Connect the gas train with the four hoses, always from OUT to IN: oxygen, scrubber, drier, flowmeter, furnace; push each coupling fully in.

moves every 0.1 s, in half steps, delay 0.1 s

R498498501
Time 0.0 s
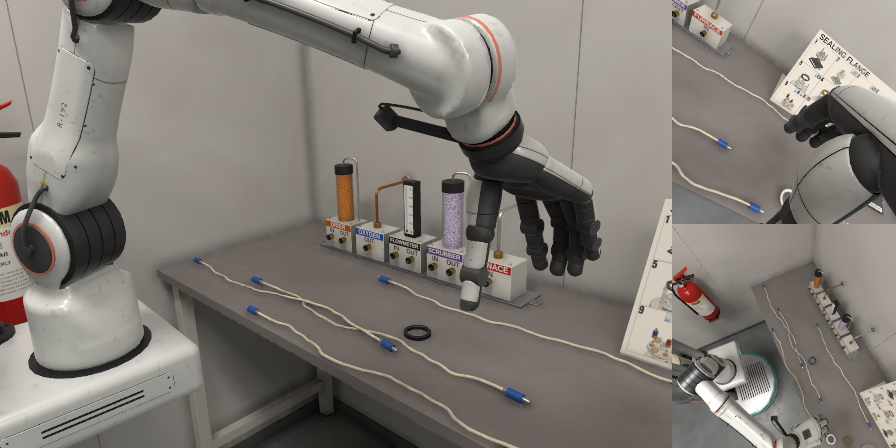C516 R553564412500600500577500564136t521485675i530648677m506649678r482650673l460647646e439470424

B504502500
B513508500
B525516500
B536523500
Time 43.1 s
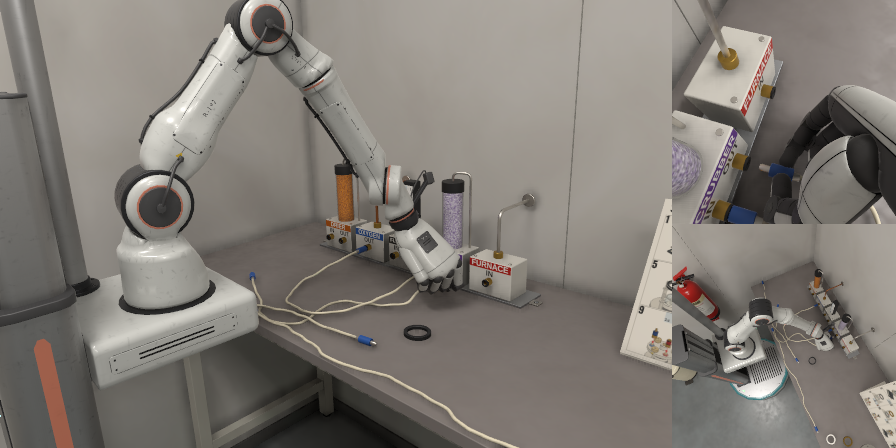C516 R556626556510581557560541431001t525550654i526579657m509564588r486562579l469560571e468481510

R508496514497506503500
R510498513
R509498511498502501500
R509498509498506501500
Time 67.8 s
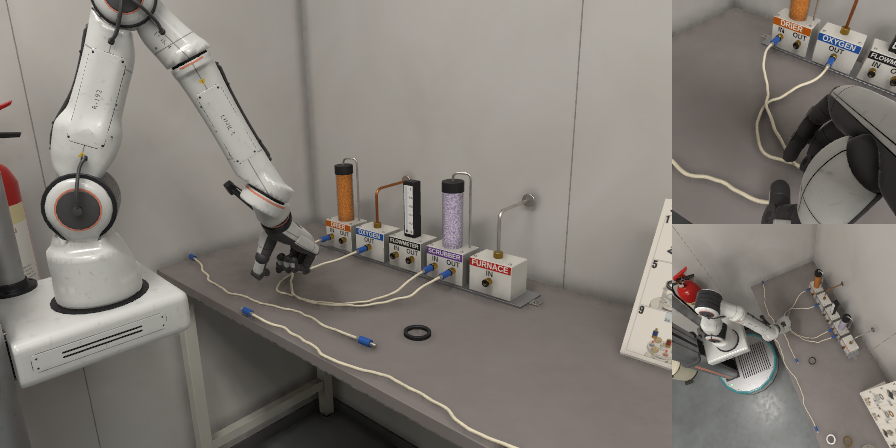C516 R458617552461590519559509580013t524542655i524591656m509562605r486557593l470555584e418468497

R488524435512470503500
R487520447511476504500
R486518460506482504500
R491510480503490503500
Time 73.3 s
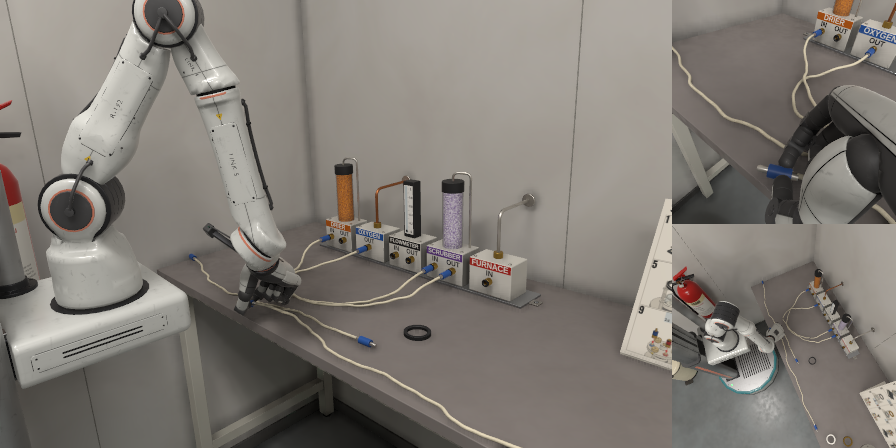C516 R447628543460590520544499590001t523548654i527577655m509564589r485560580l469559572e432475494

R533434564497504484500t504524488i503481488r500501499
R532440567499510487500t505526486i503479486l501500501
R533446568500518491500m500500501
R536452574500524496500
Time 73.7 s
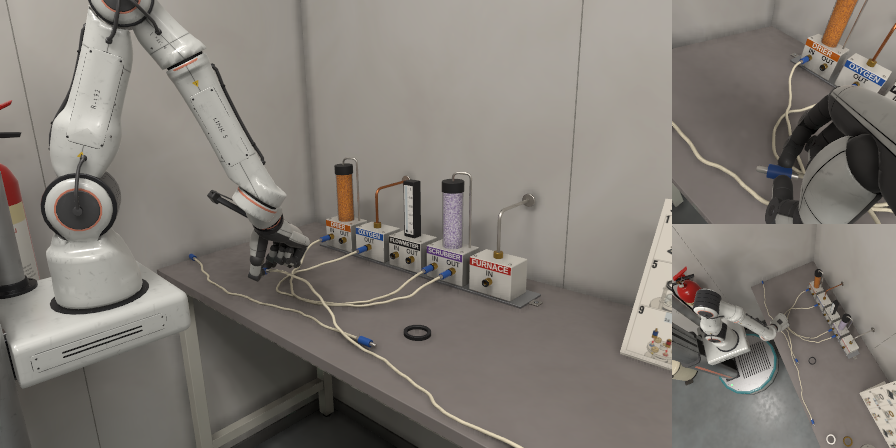C516 R455614556472594518547497588001t523549654i527577655m509564588r486561579l468560571e413467497

R535458578500530500500
R535468577500534504500
R532476571501536508500
R529486564502536510500
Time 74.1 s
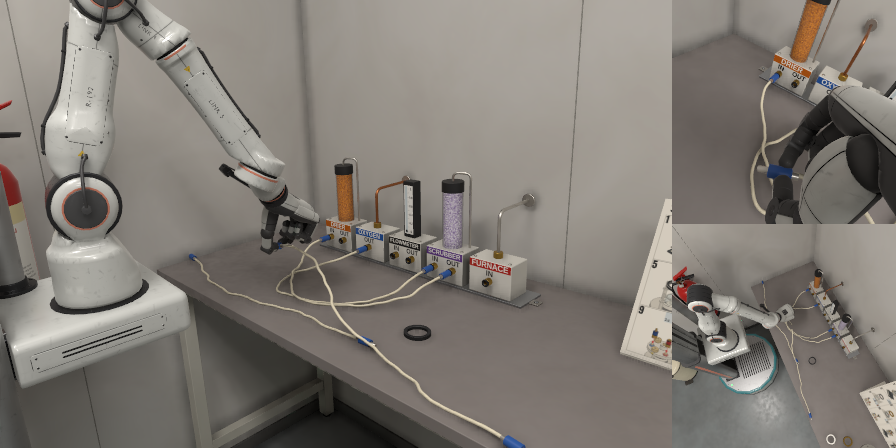C516 R463605573476594522564498577001t523549654i527577655m509564589r486561579l469560572e406465500

R526492558502538510500
R524498553503536512500
R522502549501536513500
R521506547501538513500
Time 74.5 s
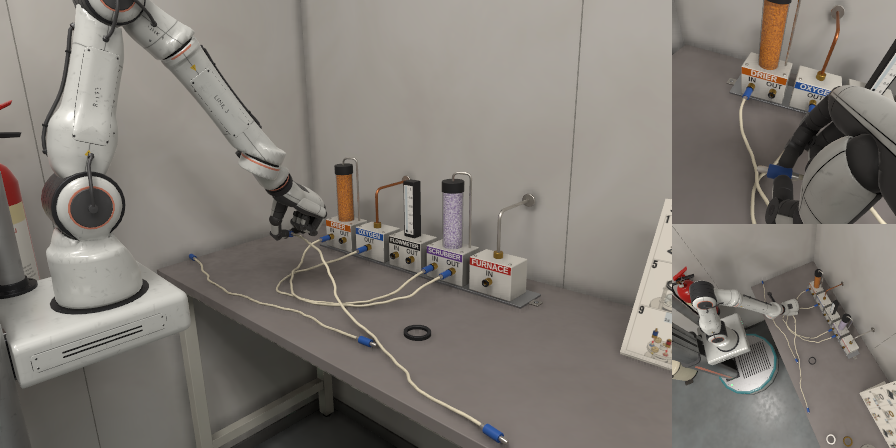C516 R468603587474592530582504557001t523549654i527577655m509564589r486561579l469560572e408466505

R520508544500536511500
R520510539500536511500
R519512537500536511500
R518512536500536511500t506526486
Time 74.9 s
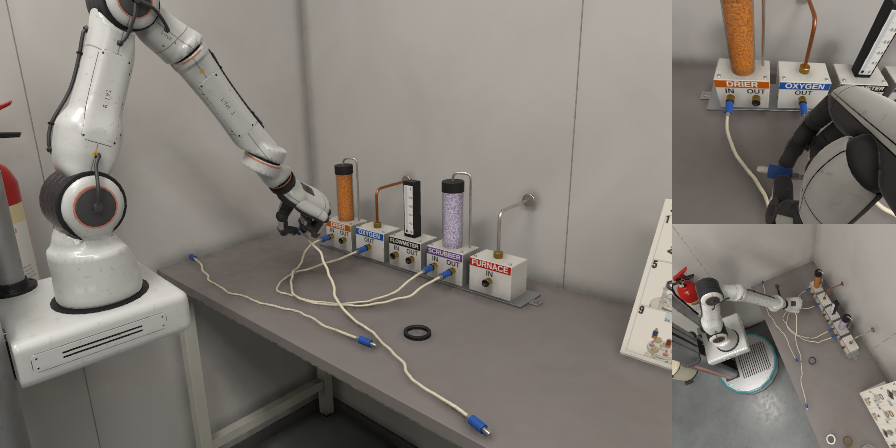C516 R473606598474589538594513533001t523549654i527577655m509564589r486561579l469560572e410468511

R517512534500536511500
R517514532500536511500
R517516532500536509500
R517518532501536508500
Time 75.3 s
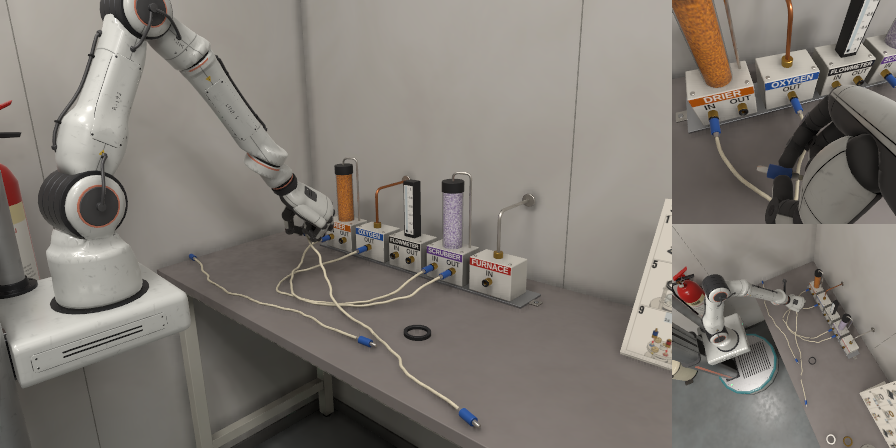C516 R477610606477587545597522506001t523549654i527577655m509564589r486561579l469560572e413472519

R515518528501536508500
R514520527501536508500
R512522527501536508500
R512524526501536508500
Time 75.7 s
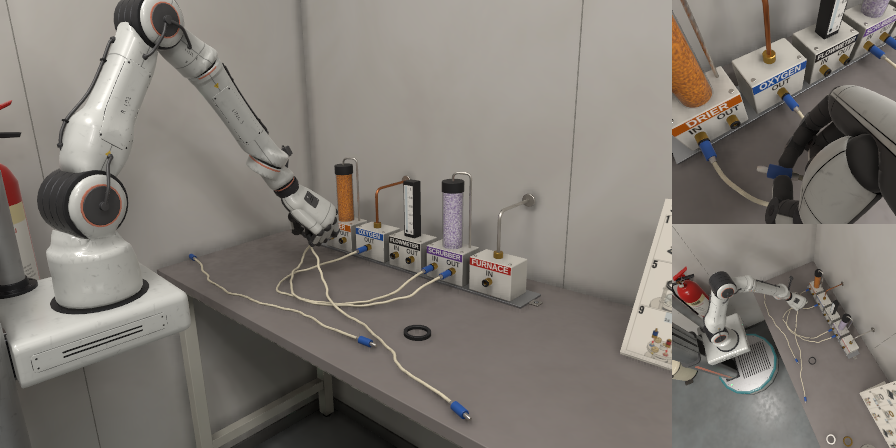C516 R480614613485585551593529480001t523549654i527577655m509564589r486561579l469560572e416476527

R511522524501536506500
R512522521501536506500
R511524519502536505500t507527486
R512522517502536505500
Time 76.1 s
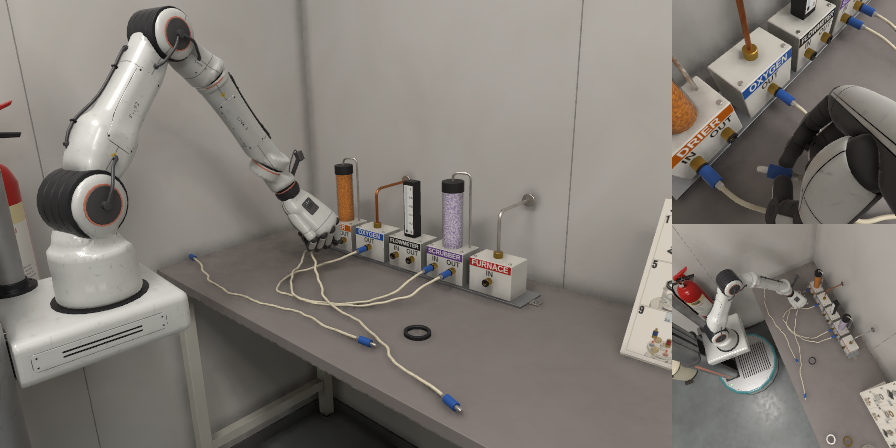C516 R484620619494583555582535455001t523549654i527577655m509564589r486561579l469560572e418482536

R510520517502536505500
R509516516502534504500
R510512513503530503500
R516508515503520501500
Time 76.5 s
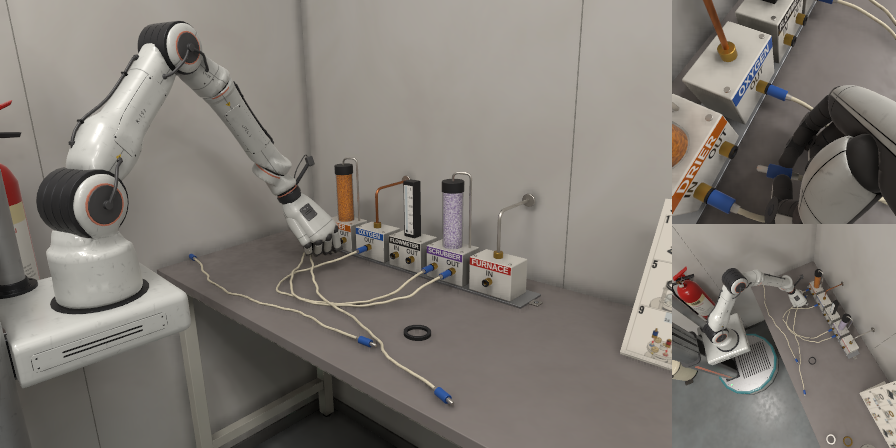C516 R487625623506582556566539436001t524549654i527577655m509564589r486561579l469560572e419488543

R520504515501508502500
R514502511t506525487i504481488
Rt506521490i503484491m500500498r500501498l500500499
Rt505517492i502488494m500501497r499501497l500501498
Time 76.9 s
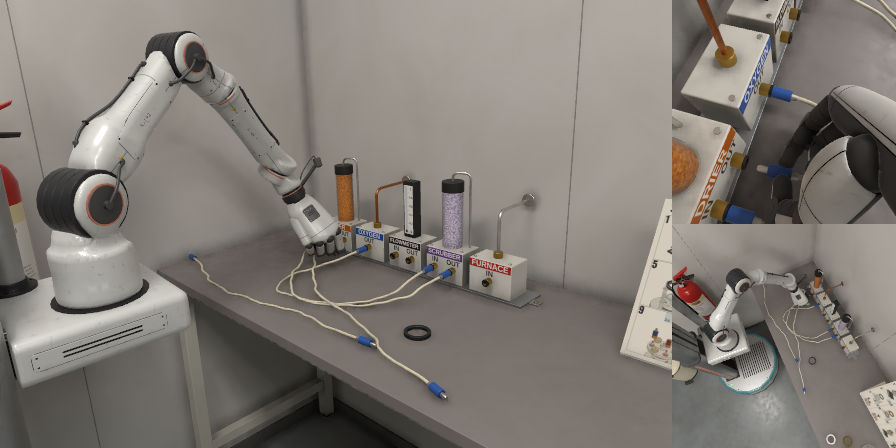C516 R491627627510582556559541430001t524549654i526577655m509564589r486561579l469560572e421492546

Rt505512494i502492496
Rm499500500r499500500l501500500
Ri502491495m500499501r500500501l501499501
R500496496
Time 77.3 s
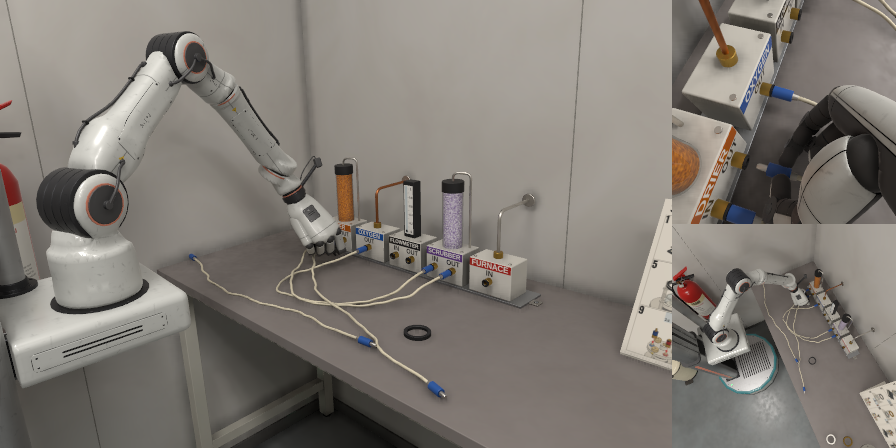C516 R490627627510582557560541431002t526549654i527578656m509565586r485562577l468561570e421492546

R500496496500502500500
hold
Rt502511495m500500501r500500501l501499501
hold
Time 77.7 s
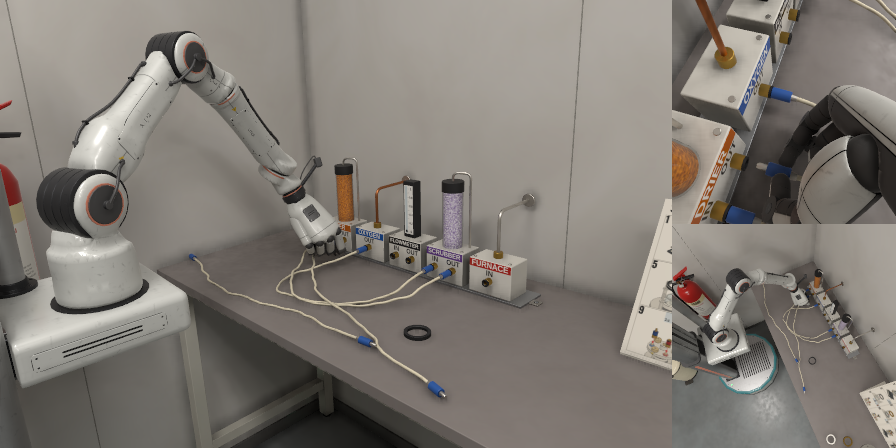C516 R491626627511582556559541430001t526549654i527579656m509564587r485562578l468560571e421492546

hold
R504496505502498499500
R509496511
R512496512
R510498508
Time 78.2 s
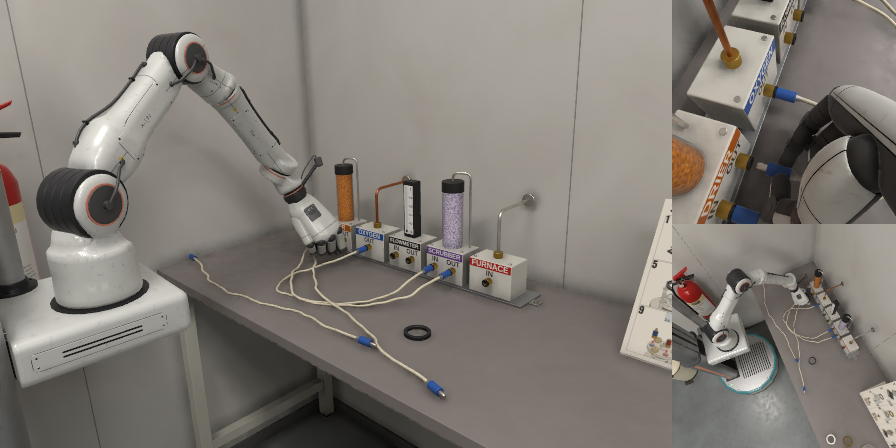C516 R492626628510581557560541431001t526549654i527579656m509564588r486562579l469559572e421493546

R510496508500506500500
R507496506496512502500
R509496509495518504500t503513495i502489493m500500501
R512496512494520507500t503515494i502486492
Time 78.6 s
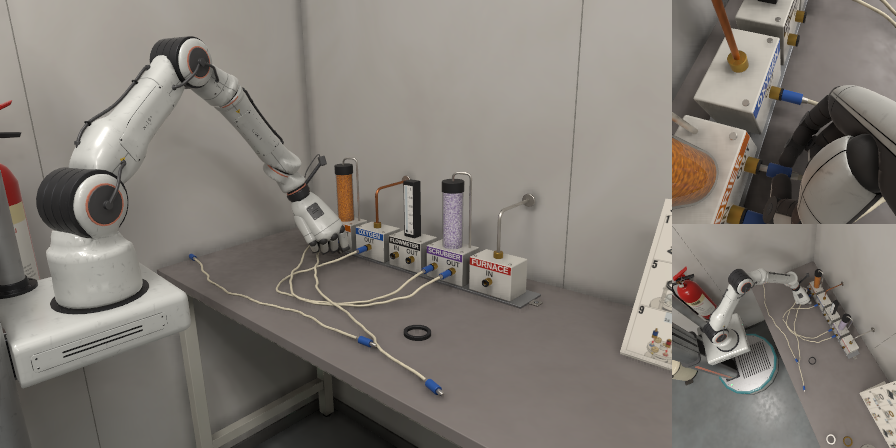C516 R494626630512582555556540428001t525549653i527579656m509564588r486562579l469559572e422495548

R514496511494520507500t504518492i503484490
R515496509495516504500t506520491i504482489
Rt507523489i504480488
Rt506527486i505476485
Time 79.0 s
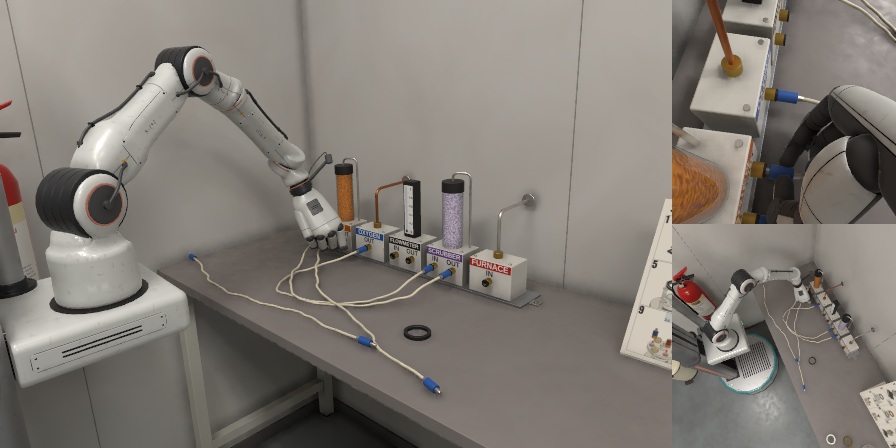C516 R495626631516585550544539419001t522549653i526578655m509564589r486562579l469559572e423500552

R511498504501502502500
hold
Rt507527486
hold
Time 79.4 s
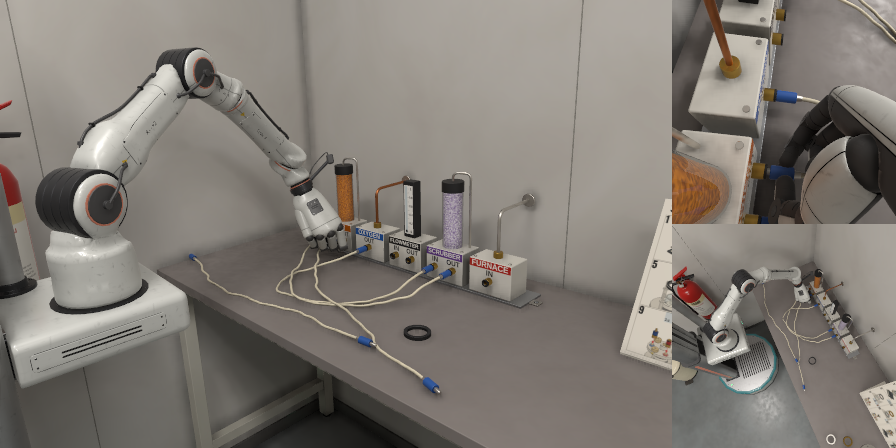C516 R495626631516585550543539419001t520549654i527578655m509564589r486562579l469559572e423500552

hold
R511498506501502502500
R514498507502502505500
R513496505503504507500
R511496504505504506500
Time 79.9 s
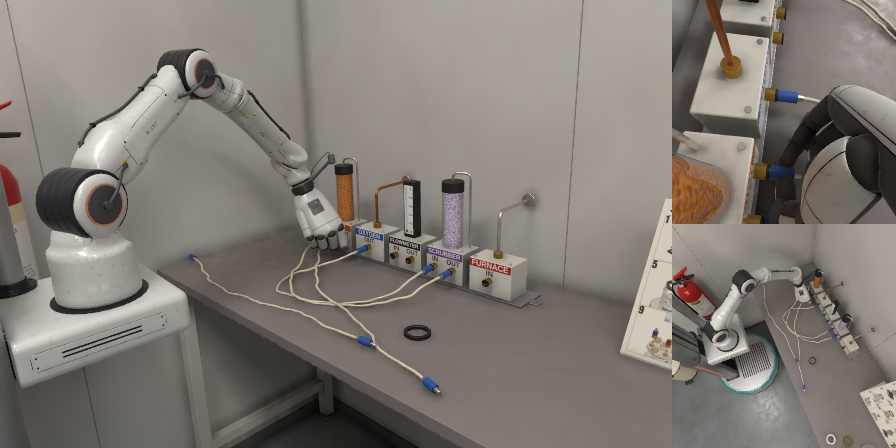C516 R496626632515585550541541419000t520549654i527578655m509564589r486562579l469559572e424501552

hold
R509496505501500502500
hold
hold
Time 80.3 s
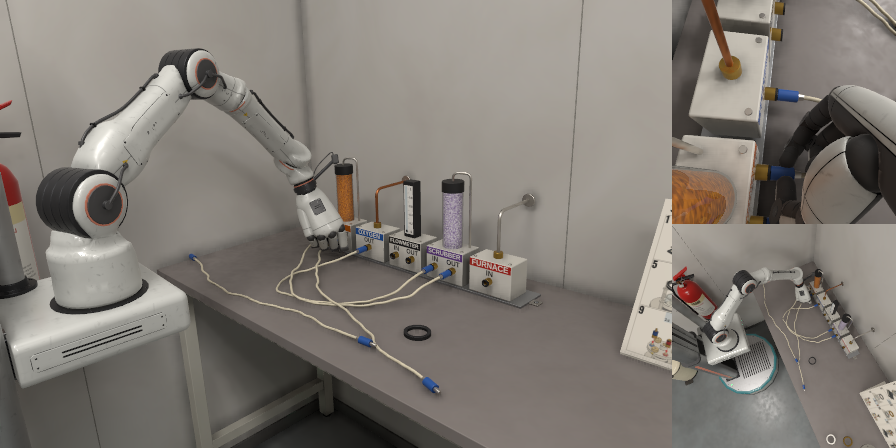C516 R496626632514585552539543419000t519550654i527578655m509564589r486562579l469559572e425501551

R505496502504494498500
R501496497505488496500
R500496496505486496500
R497496493505486496500
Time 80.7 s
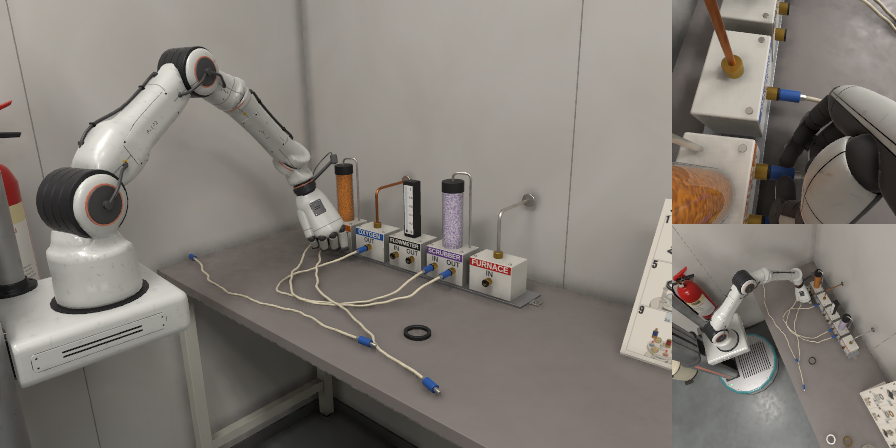C516 R496626632513584553543544421000t520550654i527578655m509564589r486562579l469559572e424499550

hold
R498496495502498499500
hold
hold
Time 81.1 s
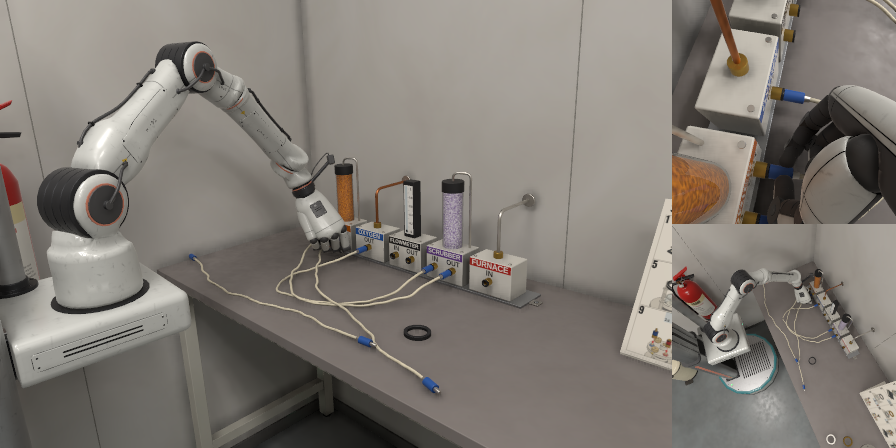C516 R495626631511582556549544425000t522550654i527578655m509564589r486562579l469559572e424497549

R496496495500500500500t505521489i504481489
Rt502507497i501493497
Rt500499500i501500500
R498498496i500501500
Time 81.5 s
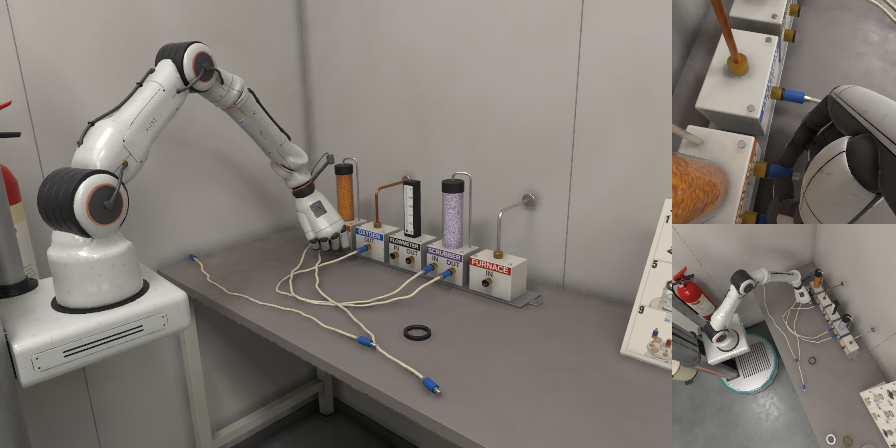C516 R495626631511582556549544425001t522549655i526578656m509564589r486562579l469559572e424497549

Rt499499499i500502499
Rt500498499i500502499
Rt500495500i499507500m500499502r500499502l500499502
Rt502495500i499509501m500499508r500500505
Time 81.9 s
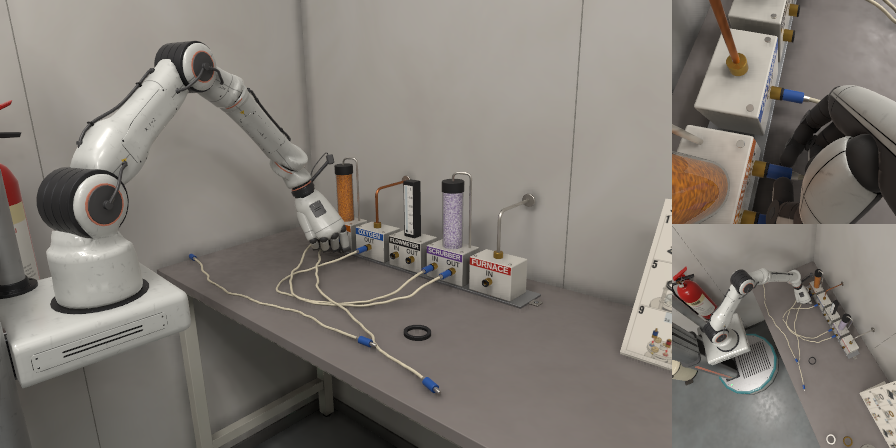C516 R495626631511582556549544425005t522546654i526581655m509564589r486562579l469559572e424497549

Rt502498500i499506501m500499508r500499506l501497507
Rt502501500m500500509r500497509l501499504
R500494496t501502500m500499508r500497507l501498508
R503480488m500499507r500499503
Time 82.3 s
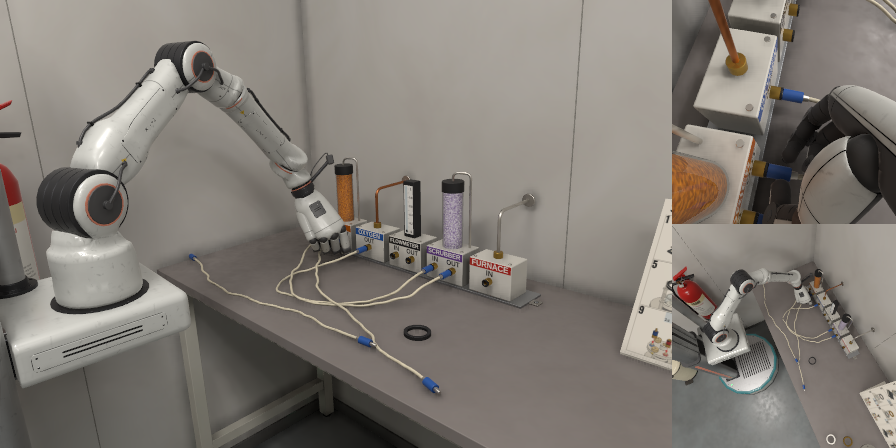C516 R495626631511582556549544425011t524543654i525589656m509563599r486559588l469557578e424497549

R506464475t500498500i499502500m499500503r500500503l501499505
R508458455498506501500m499500502
R511466436494512501500t500498500l501500502
R517476420490518502500r500499502
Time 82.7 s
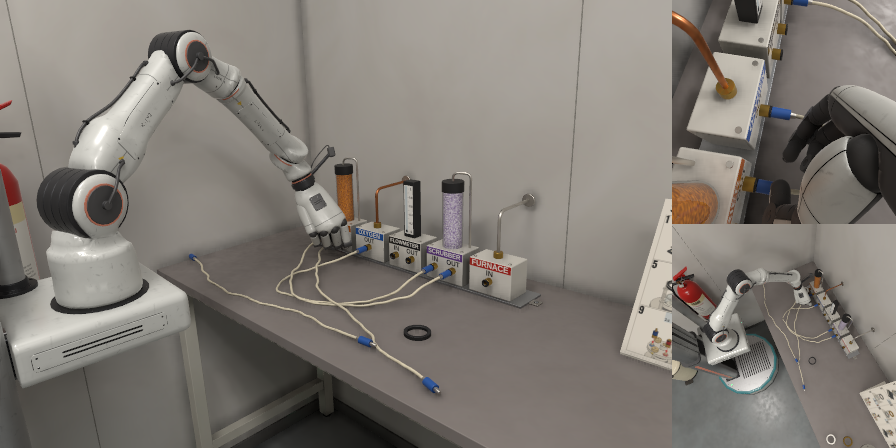C516 R496619624513583555546544423013t524542655i525590656m509562605r486558592l470555584e423492544

R522482407490522502500
R523486400489524500500
R521490396487524501500
R522492398486526502500
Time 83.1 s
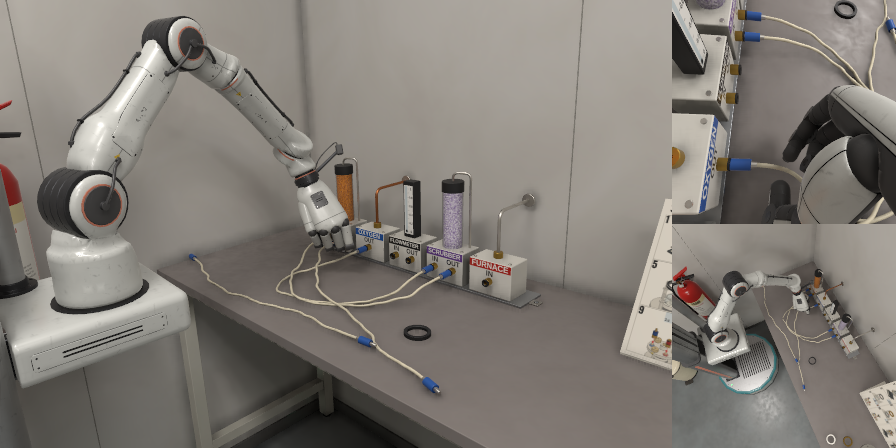C516 R501616604520587546533538414013t524542654i525591656m508562605r486557594l470555585e423486537

R524492397487528501500
R524494397487528501500
R522494398487528501500
R522496398486530502500
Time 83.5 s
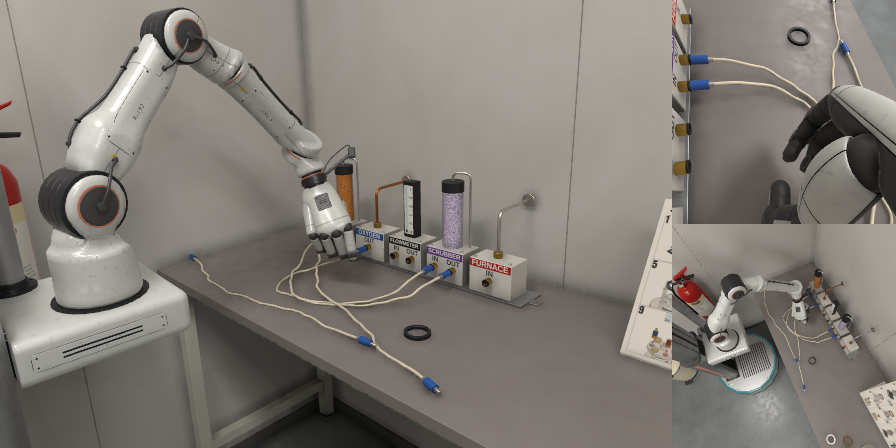C516 R506614581526590534514531406013t524542654i525591656m508562605r486557594l470555585e425483531

R523498400487530499500
R525500399487530499500
R523500400487530501500
R525500399487532501500
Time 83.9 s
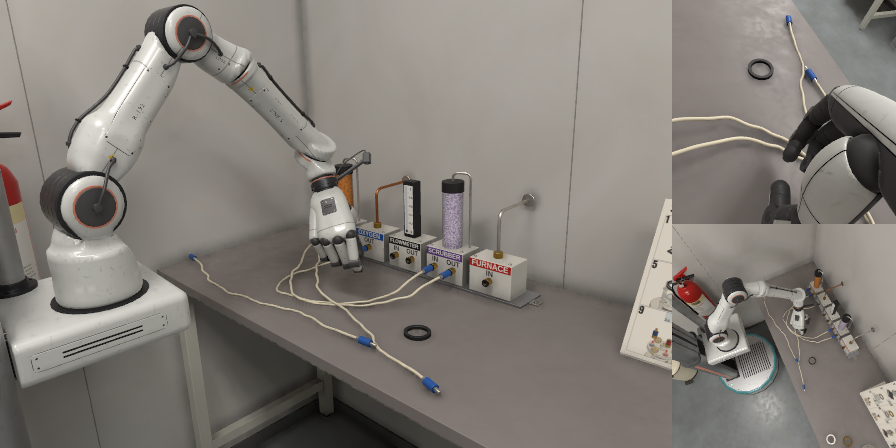C516 R511614558531593520493523403013t524542654i525591656m508562605r486557594l470555585e428482527

R525500399487532499500
R525502399487532499500
R525504399487532499500
R525504399488534499500
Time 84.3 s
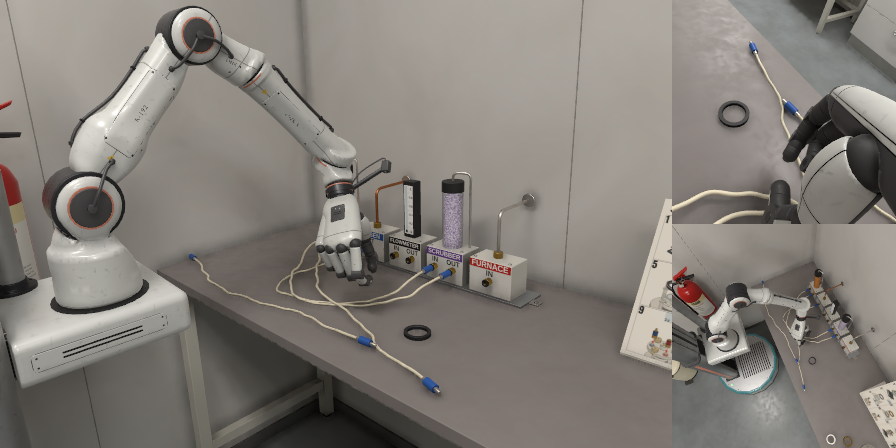C516 R516615535533594504470515406013t524542654i525591656m508562605r486557594l470555585e434483522

R524504402488534497500
R524506402488534497500
R525506401488536497500
R525508401488536499500
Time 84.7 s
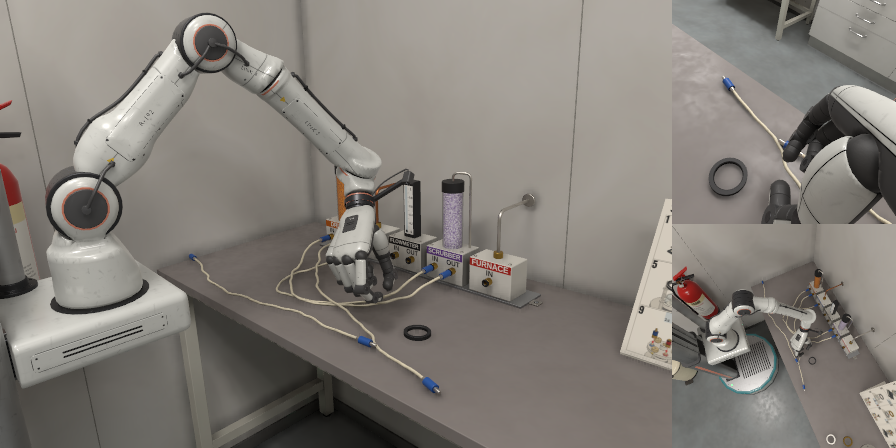C516 R521616513533594488447508415013t524542654i525591656m508562605r486557594l470555585e442487517

R525510401488536497500
R524512402488534497500
R523512406488534497500
R523514411487534495500
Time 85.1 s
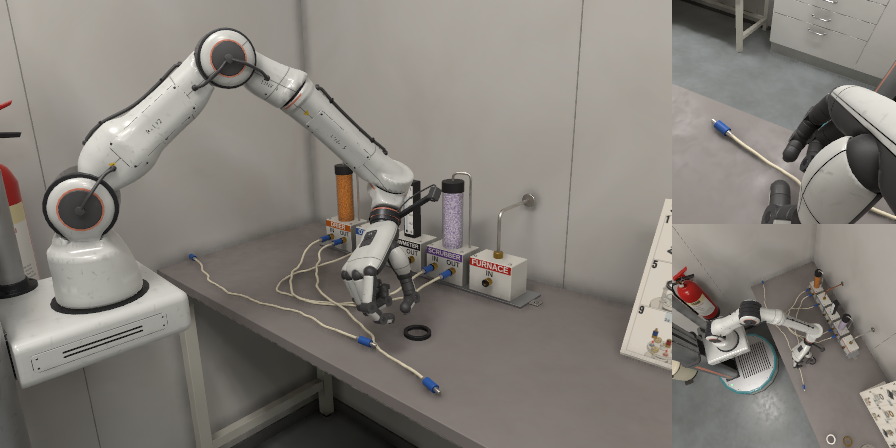C516 R526618490529592472427502432013t524542654i525591656m508562605r486557594l470555585e451494511

R521516420489530494500
R517518435491526495500
R511516456492518497500
R504508480495508498500
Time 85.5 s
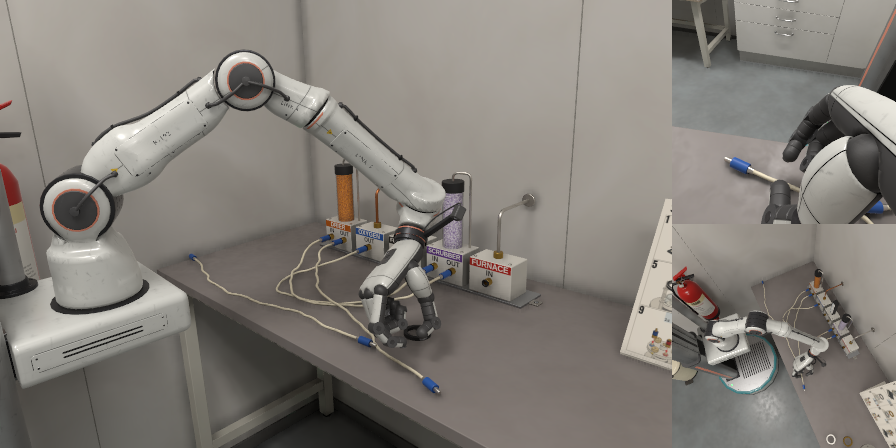C516 R530622474524588460414500450013t524542654i525591656m508562605r486557594l470555585e460504504

hold
R497498499499500498500
hold
R501500497
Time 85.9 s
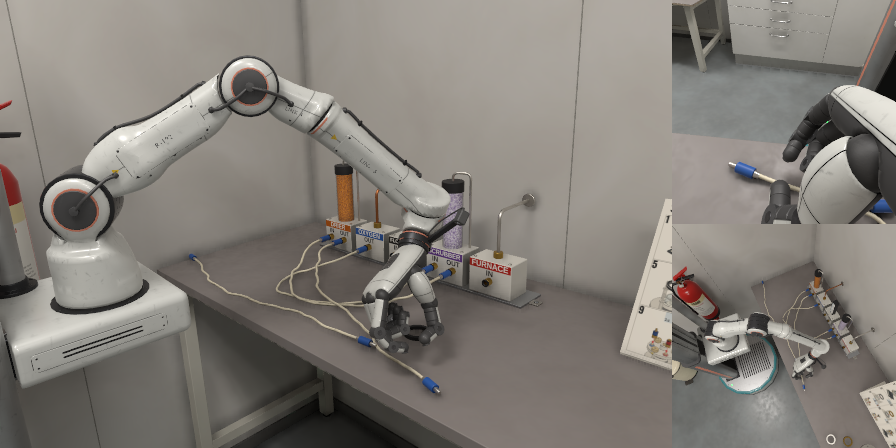C516 R531623472523588458412500452013t524542654i525591656m508562605r486557594l470555585e462506504

R507504481500502500500
R511510462
R513518450500504500500
R513524450499506498500t500501500
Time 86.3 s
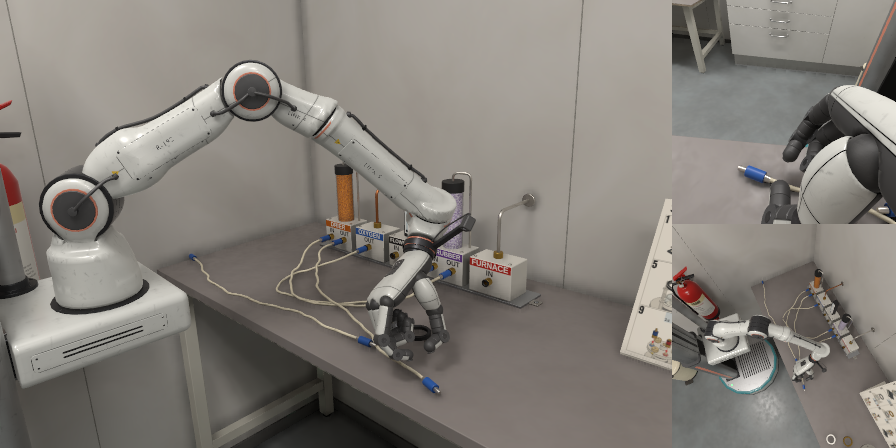C516 R533625466522588457412500453013t524542654i525591656m508562605r486557594l470555585e464508502

R511532462499506498500t500504499i500497499m500500499r500500499l500500499
R509536472499506498500t500502500i500498500m500500501r500500501l501500500
R502534486t501504499i501496499m500500499r500500499l500500499
R498528496t501508498i501492497m500500496r500500496l501500496
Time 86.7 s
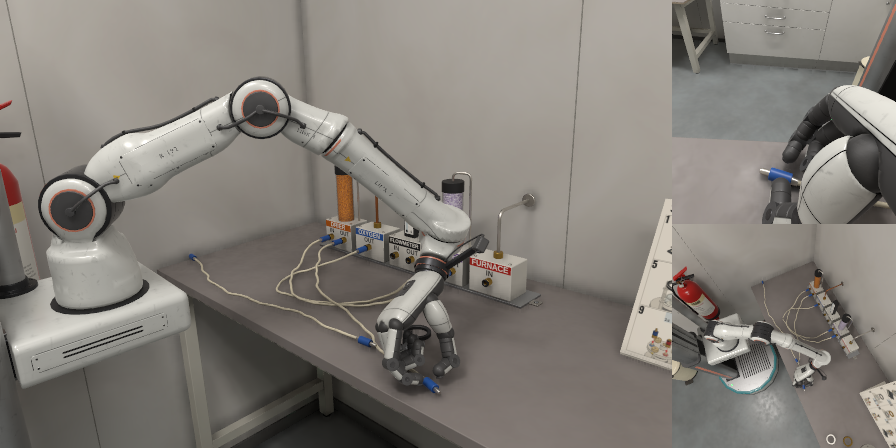C516 R535632458520587456410500457009t524545654i525589656m509562605r486557594l470555585e468515497

R498514501t501500500i500498500m500501500r500500499l500500499
Rt499497501i499503501m500500502r500500502l500500501
R496500500t499494503r500500503
Rt499499502i500499502
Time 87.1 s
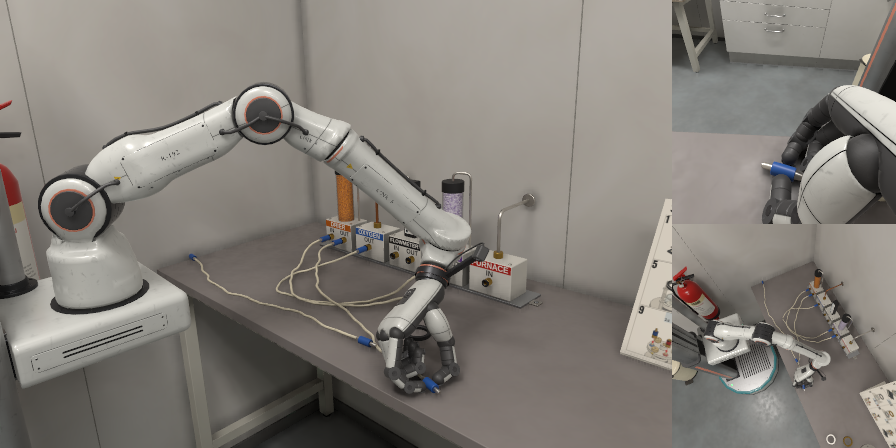C516 R535635458521587456410500457006t525547653i525587655m509562605r486557593l470555584e469517497

Rt499504501i500497501
Rt499505501i500496501
Ri500495500
Rt499498500
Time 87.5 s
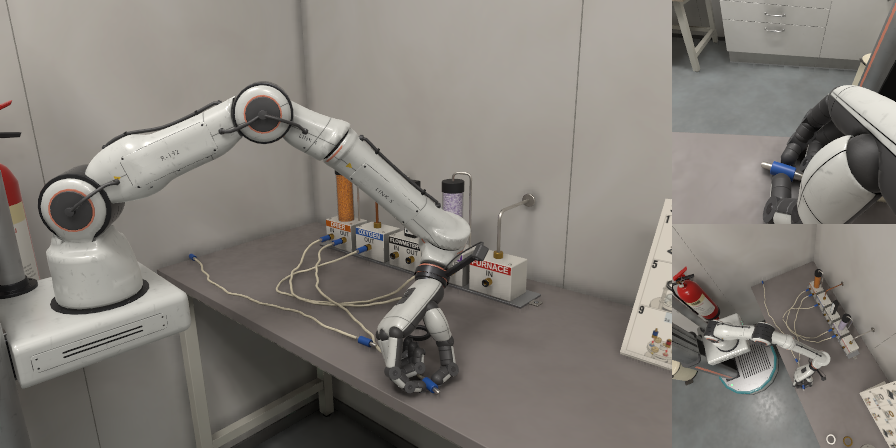C516 R535635458521587456410500457002t525550654i525584656m509562605r486557594l469555584e469517497

Rt500502498i501496498
Rt501513493i503488493m500500497r500501497l501501497
Rt502523489i504480488m500500495r500500496l501501496
Rt502525487i504478486r500500496
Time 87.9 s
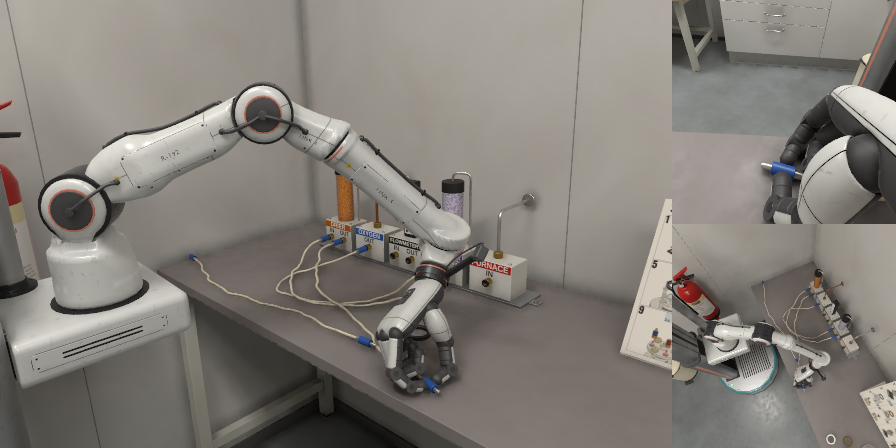C516 R535635458521587456410500457000t526551653i527581655m509562603r486558592l470556583e469517497

Ri503477487m500500495r500500496l501501496
Rt502524487m500500496r500500496
Rm500500496r500501496l501501497
Ri504477486m500500496r500501496l500501497
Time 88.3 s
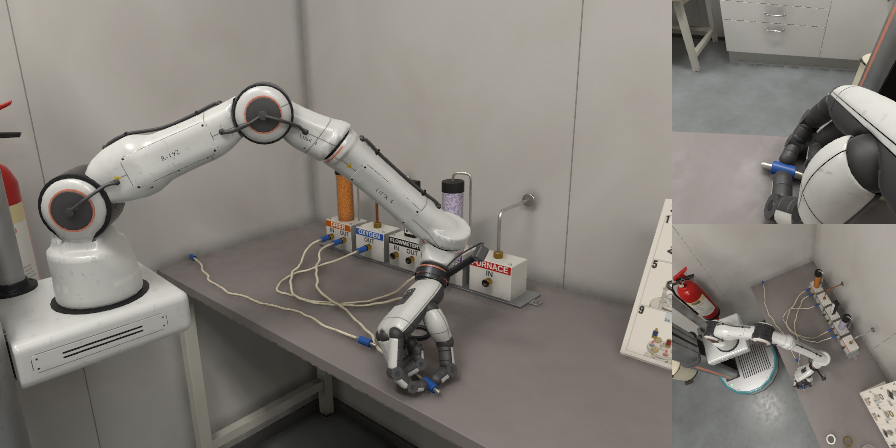C516 R535635458521587456410500457000t526552653i527581655m509562597r486557587l470557578e469517497

R497498499m500500496r500501496l500501497
R496482502501498502500m500500496r499501496l500501497
R496464511501496502500m500501496r499501497l500501497
R490456537500484500500t503522489i504479488r499501497
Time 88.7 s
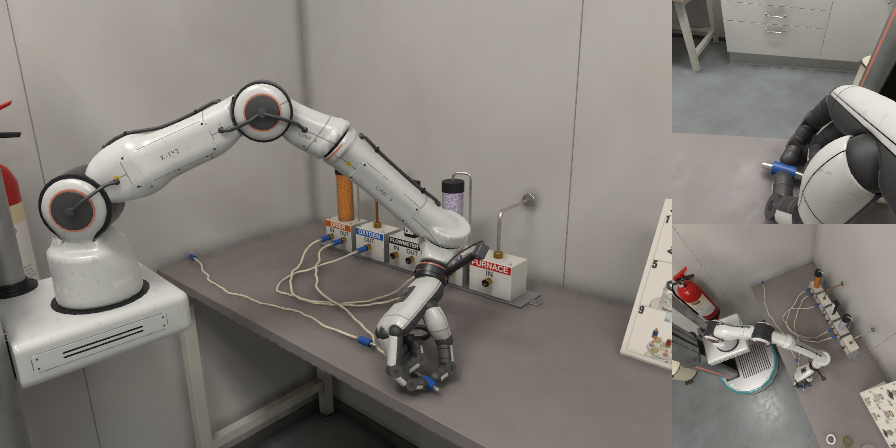C516 R535633459521588457410500456000t525552653i526581655m509562592r486559582l470559574e468516497

R484460566499472503500t502518491i503483491m500501497r500502497l499501498
R480466586500466504500t502514493i503486493m500501497l499501498
R478472591500464504500i503486493m500502498r500502498
R478478591500464504500t502517492i503484491l501500500
